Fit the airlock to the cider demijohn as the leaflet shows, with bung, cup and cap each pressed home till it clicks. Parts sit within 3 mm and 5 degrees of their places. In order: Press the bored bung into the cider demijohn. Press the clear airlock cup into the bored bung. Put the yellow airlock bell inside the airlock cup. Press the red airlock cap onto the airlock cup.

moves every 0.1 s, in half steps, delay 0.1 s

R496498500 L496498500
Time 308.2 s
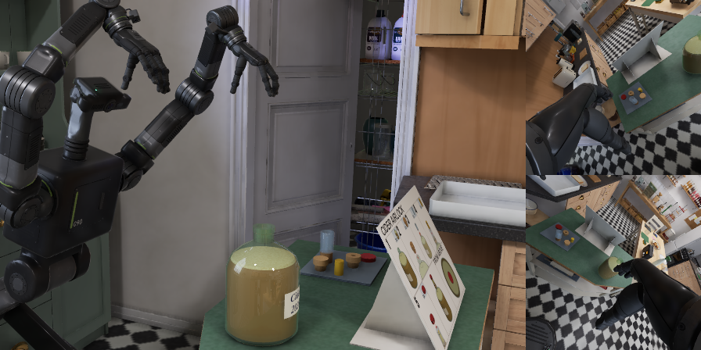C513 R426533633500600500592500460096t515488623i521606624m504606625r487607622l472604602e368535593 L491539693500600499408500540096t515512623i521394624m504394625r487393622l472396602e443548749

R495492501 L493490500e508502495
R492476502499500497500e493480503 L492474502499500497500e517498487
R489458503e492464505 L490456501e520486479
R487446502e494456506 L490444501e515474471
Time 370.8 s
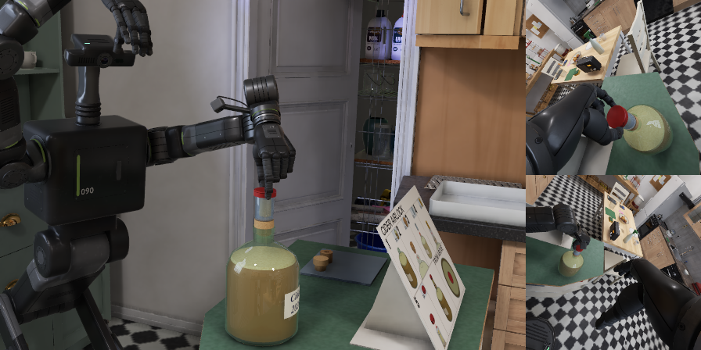C513 R428510589500600500569500427096t515488623i521606624m504606625r487607622l472604602e358512578 L501580568500600498472501596025t512481624i518427625m507455564r490457556l478458551e498559665

L500520500503500499500
hold
hold
L503512499
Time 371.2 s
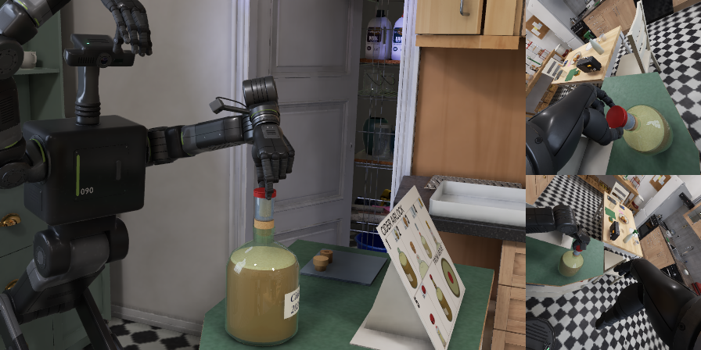C513 R427510590500600500569500427096t515488623i521606624m504606625r487607622l472604602e358513578 L501580568500600498472502596025t512481624i516427625m507455563r490457556l478458551e498559665

L502504501t508461486
L502498501
L502494501
L500492500
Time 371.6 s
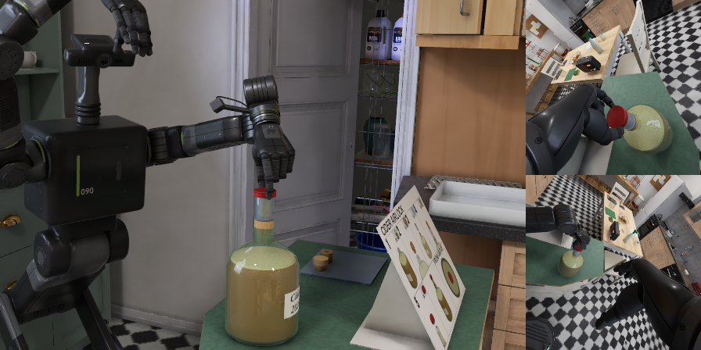C513 R428510589500600500569500427096t515488623i521606624m504606625r487607622l472604602e358513578 L501580568500600499472501596026t514482624i515427625m507455563r490457556l478458551e497559664

hold
L499492502
hold
hold
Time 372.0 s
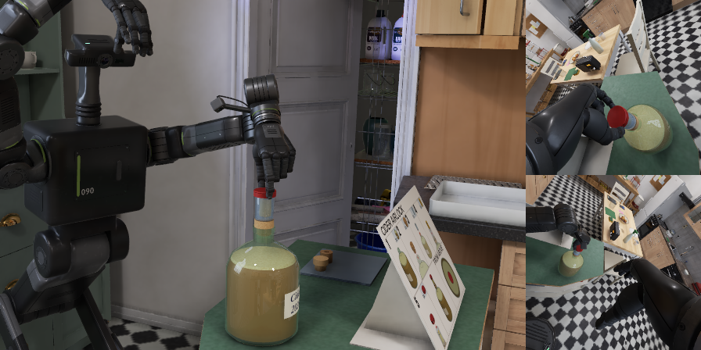C513 R428510589500600500569500427096t515488623i521606624m504606625r487607622l472604602e358512578 L501580568500600500472500596026t516482624i515427625m507455563r490457556l478458551e497559664

L499496502t502479495i502520495
L499498502t499500500i500500501
Lt500501500i500499500
Lt500501500i500499500
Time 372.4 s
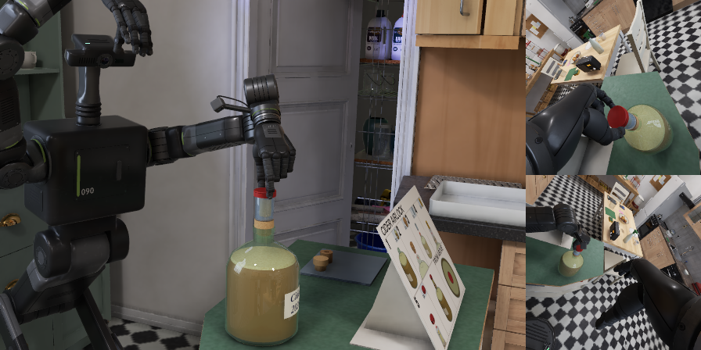C513 R428510589500600500569500427096t515488623i521606624m504606625r487607622l472604602e358512578 L501580568500600499472501596028t516484624i515426626m507455563r490457556l478458551e497559665

Lt500501500i500499500
L497498501t500502500i500498500
L497484501t499508500i500491500m500501504r500502503l500501501
L496466502t500511500i500487500m500502507r500501503l501503503
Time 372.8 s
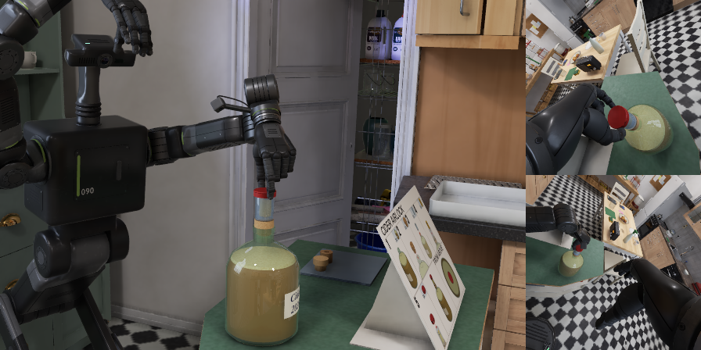C513 R428510589500600500569500427096t515488623i521606624m504606625r487607622l472604602e358512578 L502580568500600500472500596032t516486624i515423626m507455563r490457556l478458551e497558664

L493444508t500512500i500486500m500502507r500502506l501502505
L487430518t500507500i500492500m500500506r500500504l500501503
L473430542m500499505r500501503l500500502e496460526
L462440564r500500502l500500502
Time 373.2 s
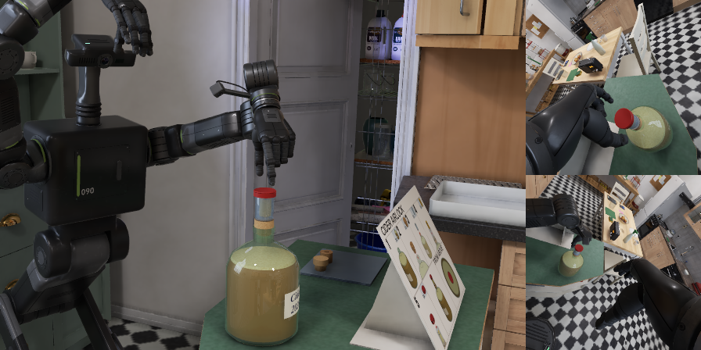C513 R428510589500600500569500427096t515488623i521606624m504606625r487607622l472604602e358512578 L500568570500600499472501596051t515499625i515409626m507457571r490459562l478461556e495552666

L459452573r500500502
L462462568t500499500r500500502
L469472552r500500502l501500502
L477480535
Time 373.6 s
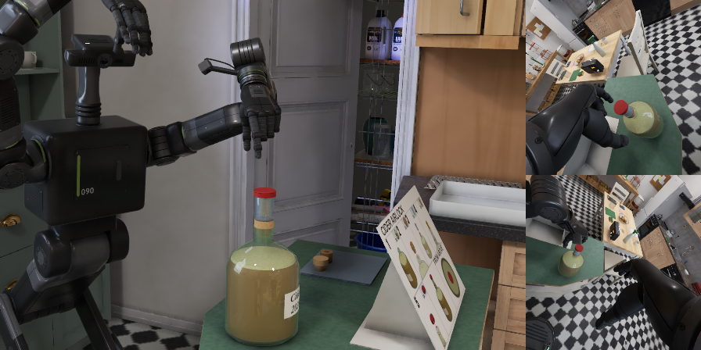C513 R428510590500600500569500427096t515488623i521606624m504606625r487607622l472604602e358512578 L492559584500600499472501596051t515499625i515408626m507456574r490459564l478461558e498549675

L487490518r500501501
Lr500501501l500500501
hold
hold
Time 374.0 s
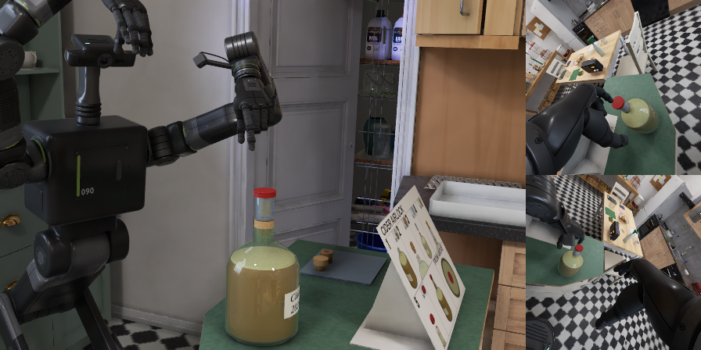C513 R428510589500600500569500427096t515488623i521606624m504606625r487607622l472604602e359513578 L490558587500600500472500596051t515498625i515408626m507456574r490460566l479461560e498548677

hold
hold
L496496502
hold
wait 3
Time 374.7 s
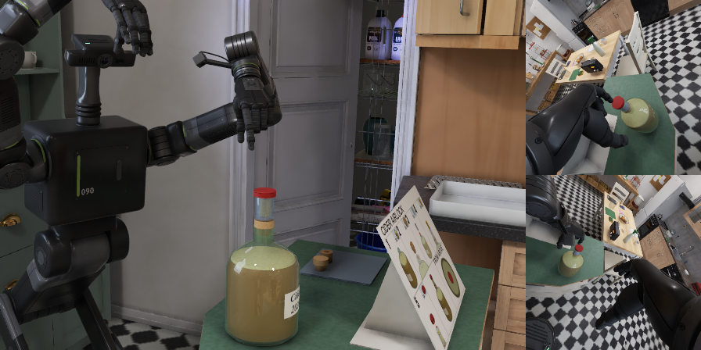C513 R428510589500600500569500427096t515488623i521606624m504606625r487607622l472604602e358513578 L490557587500600500472500596051t515498625i515408626m507456574r490460566l479461560e498548677

hold
hold
hold
hold
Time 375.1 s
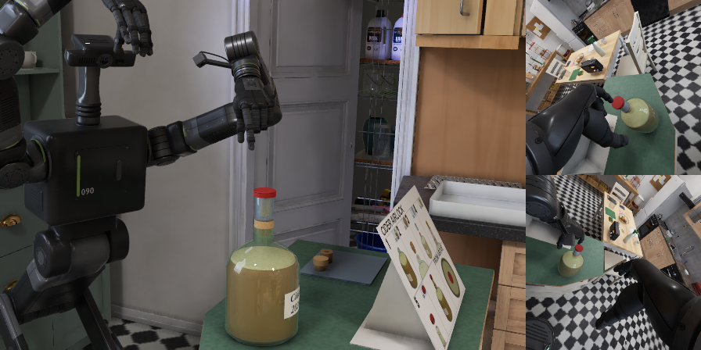C513 R428510589500600500569500427096t515488623i521606624m504606625r487607622l472604602e358513578 L490557587500600500472500596051t515498625i515408626m507456574r490460566l479461560e498548677

hold
hold
hold
hold
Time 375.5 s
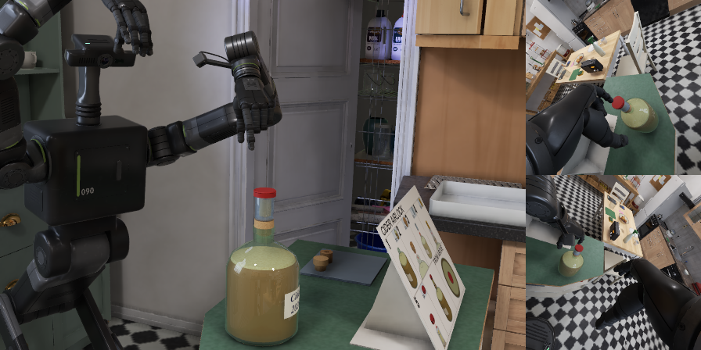C513 R428510589500600500569500427096t515488623i521606624m504606625r487607622l472604602e358513578 L490557587500600500472500596051t515498625i515408626m507456574r490460566l479461560e498548677

done
